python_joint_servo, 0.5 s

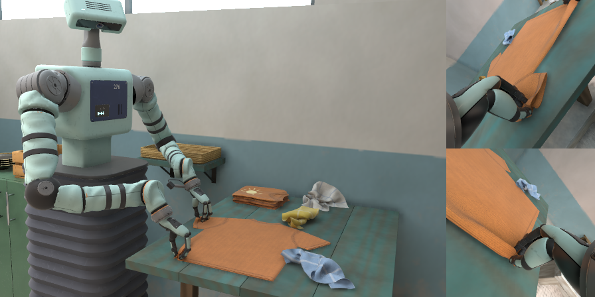R joints 19 26 -51 98 21 -81 84, 410 -108 813, 1 0 -100, 100 0 1, 7, tips 13 28 105, 18 47 105, 3 47 105. L joints -2 42 -41 116 20 -65 64, 321 204 814, 0 0 -100, -99 17 0, 8, tips 13 -28 105, 18 -48 106, 4 -49 105. Torso joints 361. Base. Camera 985 -1119 1324, -40 90 -16, 91 41 3
right.servo_j([0.340, 0.454, -0.890, 1.719, 0.363, -1.415, 1.473])
right.gripper.move(0.007)
right.move_thumb(0.013, 0.028, 0.105)
right.move_index(0.018, 0.047, 0.105)
right.move_middle(0.003, 0.047, 0.105)
left.servo_j([-0.029, 0.740, -0.713, 2.031, 0.354, -1.142, 1.122])
left.gripper.move(0.008)
left.move_thumb(0.013, -0.028, 0.105)
left.move_index(0.018, -0.048, 0.106)
left.move_middle(0.004, -0.049, 0.105)
torso.move(0.361)
base.move(0.000, 0.000, 0.000)

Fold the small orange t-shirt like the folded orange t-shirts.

right.servo_j([0.343, 0.451, -0.894, 1.701, 0.360, -1.401, 1.471])
right.gripper.move(0.000)
right.move_thumb(0.013, 0.032, 0.104)
right.move_index(0.018, 0.039, 0.105)
right.move_middle(0.003, 0.039, 0.105)
left.servo_j([-0.015, 0.747, -0.729, 2.021, 0.351, -1.138, 1.139])
left.gripper.move(0.000)
left.move_thumb(0.013, -0.037, 0.104)
left.move_index(0.018, -0.038, 0.104)
left.move_middle(0.004, -0.040, 0.105)
